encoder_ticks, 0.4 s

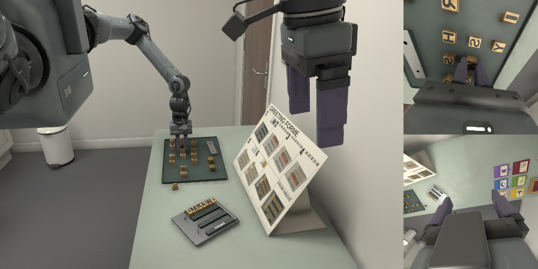R joints -26 141 33 97 -70 37 134, 512 -358 532, 15 -1 -99, -1 -100 1, 94. L joints 74 75 -123 99 -42 -11 -158, 314 478 36, 1 0 -100, -100 -2 0, 21. Torso joints 699. Base. Camera 348 -714 697, 4 89 -45, 100 -6 -2
1753,3658,2419,3156,1254,2474,3578,94,2889,2901,645,3174,1575,1927,246,21,699,0,0,2048

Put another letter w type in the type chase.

1753,3658,2419,3156,1253,2474,3577,94,2929,2920,690,3262,1479,1885,401,12,699,0,0,2048
